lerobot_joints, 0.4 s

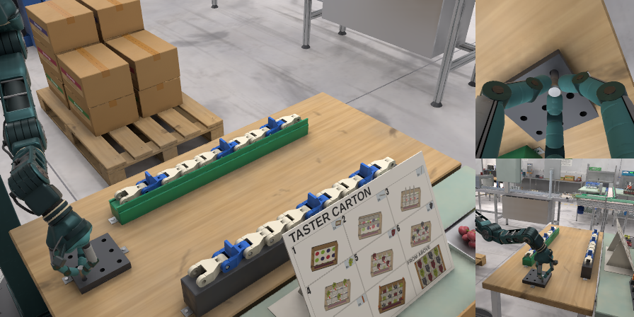R joints 103 63 45 26 -76 140, -18 -629 62, -1 0 -100, -47 88 0, 10, tips 0 -13 152, 12 7 151, -12 7 152. Torso joints 588. Base. Camera -152 -1472 921, 46 66 -59, 80 -60 -4
{"j1.pos": 102.9, "j2.pos": 62.8, "j3.pos": 44.7, "j4.pos": 25.5, "j5.pos": -76.4, "j6.pos": 139.7, "grip.pos": 7, "thumb_x.pos": 0.0, "thumb_y.pos": -13.0, "thumb_z.pos": 151.6, "index_x.pos": 11.6, "index_y.pos": 6.7, "index_z.pos": 151.4, "middle_x.pos": -11.6, "middle_y.pos": 6.7, "middle_z.pos": 151.8, "t1.pos": 588.5, "forward.pos": 0.0, "left.pos": 0.0, "turn_left.pos": 0.0}

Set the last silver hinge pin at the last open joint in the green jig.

{"j1.pos": 101.9, "j2.pos": 57.4, "j3.pos": 63.2, "j4.pos": 24.6, "j5.pos": -85.5, "j6.pos": 140.9, "grip.pos": 0, "thumb_x.pos": 0.0, "thumb_y.pos": -1.0, "thumb_z.pos": 145.4, "index_x.pos": -3.2, "index_y.pos": -1.6, "index_z.pos": 142.5, "middle_x.pos": 4.2, "middle_y.pos": -2.4, "middle_z.pos": 142.8, "t1.pos": 588.4, "forward.pos": 0.0, "left.pos": 0.0, "turn_left.pos": 0.0}
